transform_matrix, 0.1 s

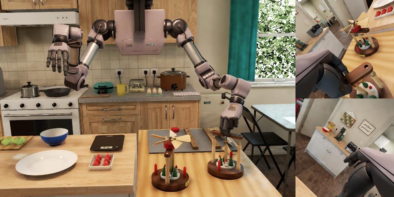R 549 -320 1351, 25 4 -97, 95 16 26, 96, tips 15 -12 123, 26 105 124, 5 106 125, -16 106 122, -40 102 103. L 523 386 1052, 0 -2 -100, -76 65 -1, 20, tips 15 -29 125, 22 -64 126, 5 -64 125, -12 -43 56, -28 -40 51. Base. Camera 1737 12 1485, -98 1 -21, 2 100 -2
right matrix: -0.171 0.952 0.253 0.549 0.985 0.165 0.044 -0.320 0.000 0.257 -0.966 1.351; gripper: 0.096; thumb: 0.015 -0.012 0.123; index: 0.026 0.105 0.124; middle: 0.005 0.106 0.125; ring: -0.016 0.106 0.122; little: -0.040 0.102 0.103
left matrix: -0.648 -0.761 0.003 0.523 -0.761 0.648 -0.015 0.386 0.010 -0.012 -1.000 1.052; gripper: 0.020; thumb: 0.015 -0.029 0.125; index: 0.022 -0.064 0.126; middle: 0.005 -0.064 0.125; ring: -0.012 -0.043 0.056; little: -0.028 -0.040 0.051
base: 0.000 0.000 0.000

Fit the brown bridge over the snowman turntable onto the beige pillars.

right matrix: -0.171 0.952 0.253 0.549 0.985 0.165 0.043 -0.320 0.000 0.257 -0.966 1.351
left matrix: -0.648 -0.762 -0.001 0.521 -0.762 0.648 -0.016 0.386 0.012 -0.010 -1.000 1.045; gripper: 0.005; thumb: 0.020 -0.060 0.113; index: 0.021 -0.046 0.120; middle: 0.005 -0.050 0.119; ring: -0.012 -0.042 0.056; little: -0.027 -0.040 0.051
